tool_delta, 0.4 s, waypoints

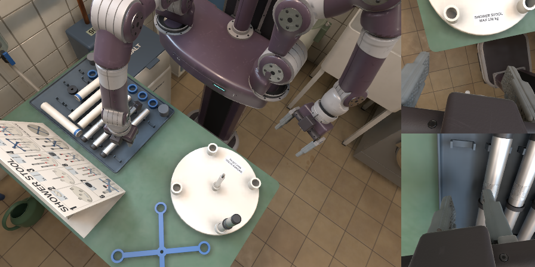R -176 896 376, -5 100 7, -94 -7 35, 37. L 356 729 332, -34 92 -21, -52 0 85, 94. Base. Camera 968, 9 90 42, 99 -10 0

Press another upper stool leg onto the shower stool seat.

R438523508512466529500 L500500500 B500500500
